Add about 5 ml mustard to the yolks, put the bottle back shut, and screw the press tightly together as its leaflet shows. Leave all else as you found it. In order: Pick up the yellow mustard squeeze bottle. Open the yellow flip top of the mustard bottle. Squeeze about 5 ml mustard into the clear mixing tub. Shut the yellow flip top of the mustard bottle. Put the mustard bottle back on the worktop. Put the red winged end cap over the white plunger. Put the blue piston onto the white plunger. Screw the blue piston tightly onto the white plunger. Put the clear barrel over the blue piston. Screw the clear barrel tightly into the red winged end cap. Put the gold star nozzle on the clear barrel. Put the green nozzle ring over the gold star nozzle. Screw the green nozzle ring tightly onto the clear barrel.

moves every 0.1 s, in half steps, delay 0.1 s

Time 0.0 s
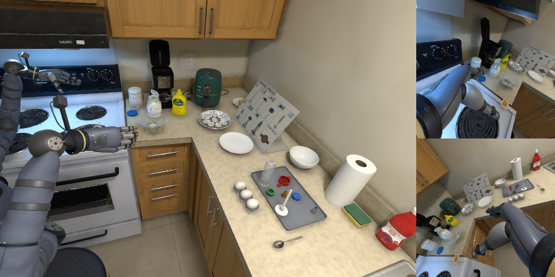C537 R433609397487547588599505512096t515488623i521606624m504606625r487607622l472604602e412635288 L335631510578559479470507405096t515512623i521394624m504394625r487393622l472396602e260678478

hold
L498502488502506502500
L497506467503514507500
L494512443506524513500
L493518420509534520500
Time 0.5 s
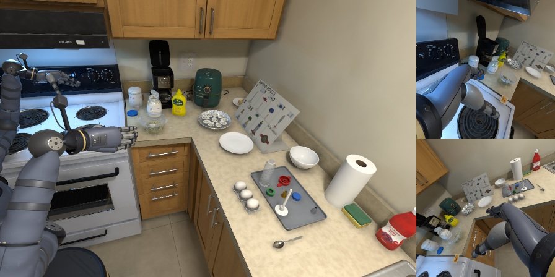C537 R433609397487547587599505512096t515488623i521606624m504606625r487607622l472604602e412635288 L334632503573563473460508409096t515512623i521394624m504394625r487393622l472396602e260678478

L491522408513538520500
L491522406515540520500e490496497
L492520418512536516500e483490493
L493514436508528511500e485490494
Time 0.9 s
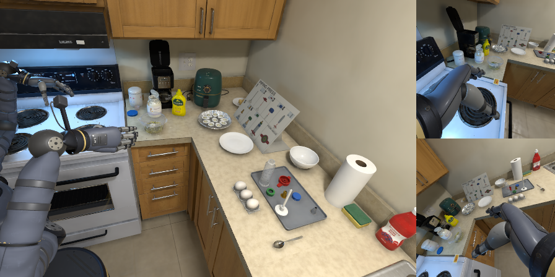C537 R433609397487547587599505512096t515488623i521606624m504606625r487607622l472604602e412636288 L331638481552576462433509426096t515512623i521394624m504394625r487393622l472396602e257677477

L495508463507516507500e494492497
L498502486e502498500
L498500498500502500500
hold
